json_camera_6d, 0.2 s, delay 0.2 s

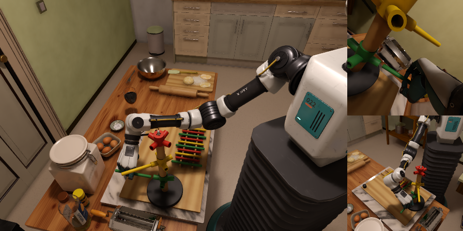R -172 248 940, -11 82 56, -7 55 -83, 1, tips 18 35 106, 18 57 108, 7 45 63, -10 43 56, -22 41 51. Base. Camera 1712, -3 -73 -69
{"arm": {"position": [-0.172, 0.248, 0.940], "rotation": [0.991, 0.131, 0.005, -0.068, 0.553, -0.831], "gripper": 0.001, "thumb": [0.018, 0.035, 0.106], "index": [0.018, 0.057, 0.108], "middle": [0.007, 0.045, 0.063], "ring": [-0.010, 0.043, 0.056], "little": [-0.022, 0.041, 0.051]}, "base": [0.000, 0.000, 0.000]}

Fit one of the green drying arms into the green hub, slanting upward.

{"arm": {"position": [-0.169, 0.247, 0.942], "rotation": [0.992, 0.127, 0.008, -0.064, 0.553, -0.831], "gripper": 0.000, "thumb": [0.018, 0.040, 0.104], "index": [0.019, 0.052, 0.105], "middle": [0.007, 0.045, 0.062], "ring": [-0.010, 0.044, 0.056], "little": [-0.021, 0.041, 0.051]}, "base": [0.000, 0.000, 0.000]}
